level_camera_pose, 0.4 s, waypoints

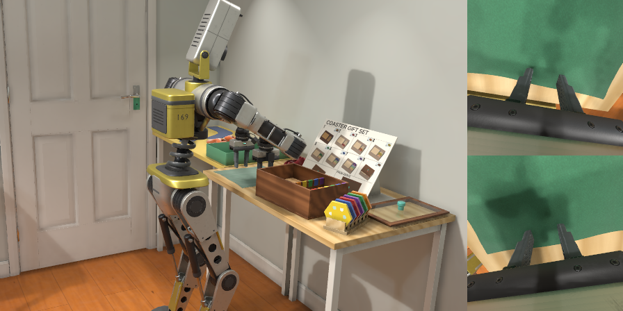R 160 657 2216, 0 100 0, 87 0 49, 40. L 59 657 2393, -1 100 0, -87 0 -49, 40. Base. Camera 686, 1 25 97, 100 -4 0
R540664804500600500587500549040 L515664848499600500413500451040 B500500500

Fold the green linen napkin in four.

R540669804500600500587500549040 L515669848500600501413500451040
